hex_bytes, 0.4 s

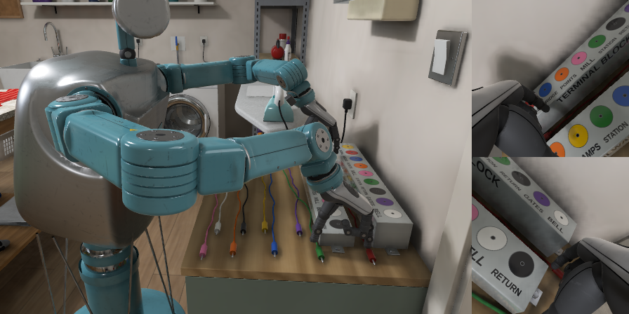R 209 408 580, -9 100 1, 99 9 -7, 62, tips 15 -6 124, 16 99 125, 6 44 74. L 235 348 941, -9 100 0, -99 -9 6, 62, tips 15 6 124, 16 -99 125, 6 -44 74. Base. Camera 436, 0 37 93, 100 0 0

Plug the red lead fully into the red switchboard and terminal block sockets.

7138097FE8008008005898008008008008008008008008008087FD80180080080058A800800800800800800800800800800800800
